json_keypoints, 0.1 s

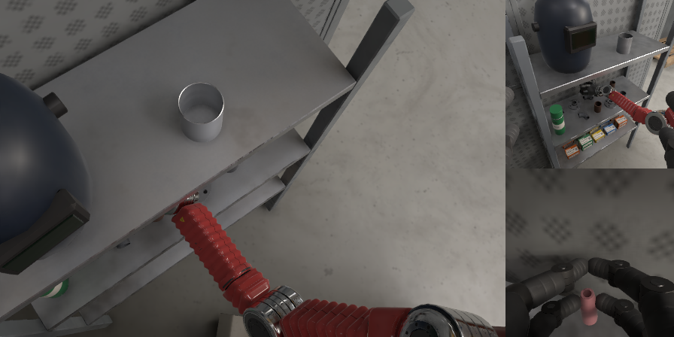R 637 -560 81, 82 -43 -37, -46 -89 0, 0, tips 19 -7 146, 18 6 146, -18 12 147, -18 -16 146. L 449 112 657, 19 -91 -37, -98 -21 0, 126, tips 18 74 147, 18 -74 147, -18 -74 147, -18 74 147. Camera 345 -240 1197, -5 -29 -96, -98 -16 10
{"right": {"points": [537.9, -508.9, 125.4, 641.3, -551.5, 80.7, 632.0, -569.2, 80.6], "thumb": [18.6, -7.4, 145.9], "index": [18.4, 5.6, 146.0], "middle": [-18.4, 11.7, 146.5], "ring": [-18.4, -15.8, 146.3]}, "left": {"points": [426.3, 221.2, 702.0, 377.7, 97.3, 657.2, 520.7, 127.3, 657.2], "thumb": [18.4, 74.0, 146.6], "index": [18.4, -74.1, 146.5], "middle": [-18.4, -74.1, 146.5], "ring": [-18.4, 74.1, 146.5]}}

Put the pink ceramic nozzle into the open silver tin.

{"right": {"points": [522.1, -510.7, 146.2, 632.5, -545.2, 112.6, 624.8, -563.6, 112.4], "thumb": [18.6, -4.9, 144.8], "index": [18.4, 1.8, 144.3], "middle": [-18.4, 6.3, 144.4], "ring": [-18.4, -10.4, 144.5]}, "left": {"points": [425.8, 220.9, 702.2, 377.2, 97.0, 657.3, 520.2, 127.0, 657.4]}}
